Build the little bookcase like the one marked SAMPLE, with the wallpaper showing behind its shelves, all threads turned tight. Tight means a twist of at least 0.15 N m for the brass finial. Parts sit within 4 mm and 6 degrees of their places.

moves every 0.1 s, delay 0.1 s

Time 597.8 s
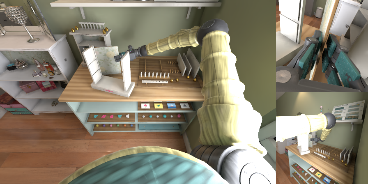C546 R457613455404523487487500599013e579541381

R493483499503500480500
R493484498502500481500
R492484498502500481500
R490485499503499480500
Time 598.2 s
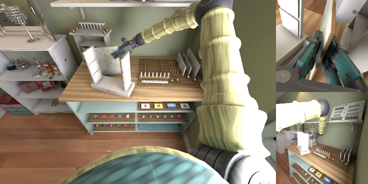C546 R455606454414550489487500599013e566519376

R489486498503499480500
R488488498503500480500
R487490498503500481500
R485492497503500481500
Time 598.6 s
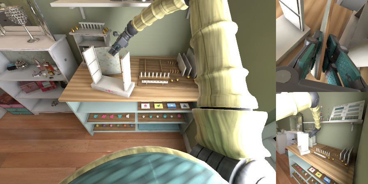C546 R451600454432573491487500599013e546503368

R483495497502500480500
R482495497502500480500e436490479
R481496497503500480500e437495479
R482496496503500481500e440500480
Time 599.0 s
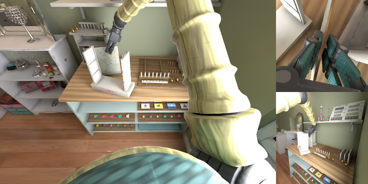C546 R444596453455589494487500599013e522495360

R482496496502499481500e444506482
R482496497502499481500
R483496498502500481500
R486497498502500484500
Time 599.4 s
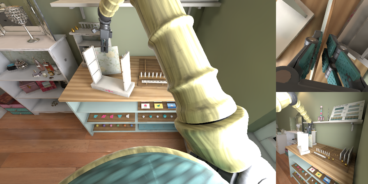C546 R437594452482598497486500599013e498497352

R489498498502500488500
R494498498501500493500
hold
hold
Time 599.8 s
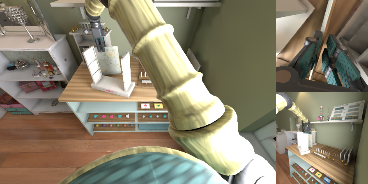C546 R432592451500600500487500599013e485502348

R500501500500500500487
hold
hold
hold
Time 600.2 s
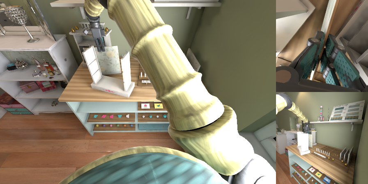C546 R432592451500600500487500599004e485502348

hold
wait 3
R501498500
R500491500
R499484500
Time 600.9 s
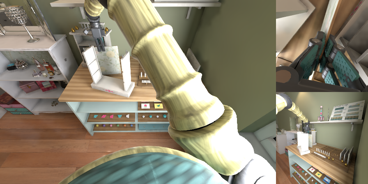C546 R432592451500600500487500599003e485502348

R499481499
R500483499
R500490500
hold
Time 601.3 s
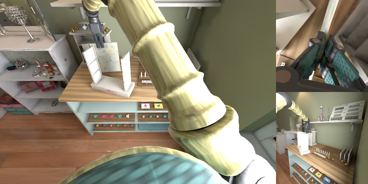C546 R432585451500600500487500599003e486500347

hold
hold
R498490496
R496479493
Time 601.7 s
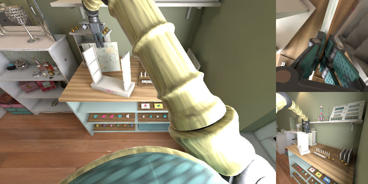C546 R432585451500600500487501599003e486500347

R493467487501501499500
R491462483502503497500
R491462482505507494500
R492465485507510492500
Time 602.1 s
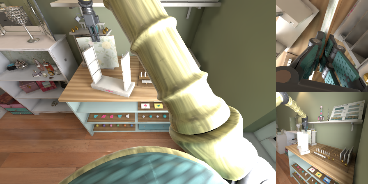C546 R429571446503600502490498600003e485495341

R493466486508512491500e483491475
R494465487508513491500e490491480
R495463486509513491500e496490484
R495461485509513492500e500489487
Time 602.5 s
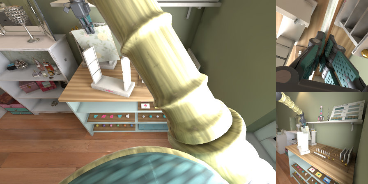C546 R426556439518598512508486599003e478490330

R496457484509514494500e505488489
R498454483508515496500e508487491
R500451482507515499500e511486492
R502451482506514501500e513485492
